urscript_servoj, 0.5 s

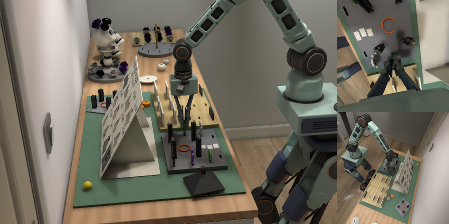R joints -17 28 -19 113 13 41 79, 475 9 81, 0 -1 -100, 100 3 0, 4. Torso joints 382. Base. Camera 637 1653 918, -6 -90 -43, -100 8 -4
servoj([-0.3046, 0.4821, -0.3388, 1.9723, 0.2280, 0.7194, 1.3733])
rq_move(247)
set_torso([0.382])
set_base([0.000, 0.000, 0.0000])

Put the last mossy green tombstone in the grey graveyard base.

servoj([-0.2968, 0.5059, -0.3297, 1.9761, 0.2397, 0.6932, 1.3641])
rq_move(255)
set_base([0.000, 0.000, 0.0001])
